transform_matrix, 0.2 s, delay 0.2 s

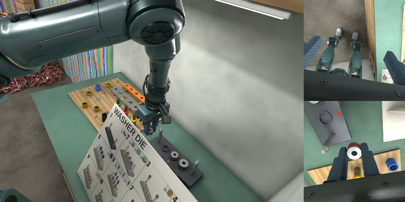R 135 -602 125, 1 0 -100, -38 92 0, 23. L 457 -15 438, 0 0 -100, 0 -100 0, 110. Base. Camera -308 -421 637, 74 -28 -62, -26 -96 12
right matrix: -0.924 -0.383 0.006 0.135 -0.383 0.924 0.000 -0.602 -0.005 -0.003 -1.000 0.125; gripper: 0.023
left matrix: 1.000 0.001 -0.001 0.457 0.001 -1.000 -0.001 -0.015 -0.001 0.001 -1.000 0.438; gripper: 0.110
base: 0.000 0.000 0.000

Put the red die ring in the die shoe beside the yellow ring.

right matrix: -0.904 -0.427 0.003 0.112 -0.427 0.904 -0.002 -0.669 -0.002 -0.004 -1.000 0.091; gripper: 0.014
